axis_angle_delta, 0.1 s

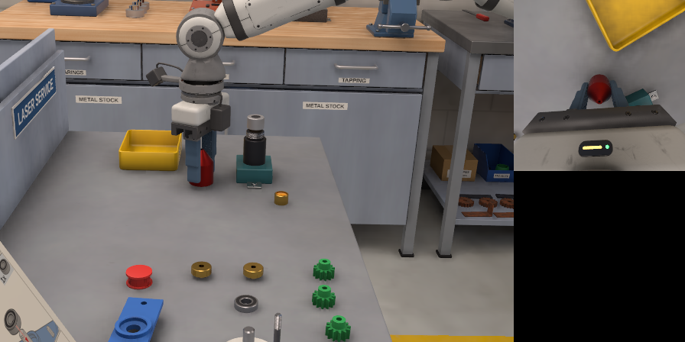R 720 -315 24, -1 0 -100, -75 -66 1, 39. Camera 1102 703 453, -40 -84 -37, -91 42 4

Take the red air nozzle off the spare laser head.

position: 0.0 0.0 -0.2; gripper: 3.0
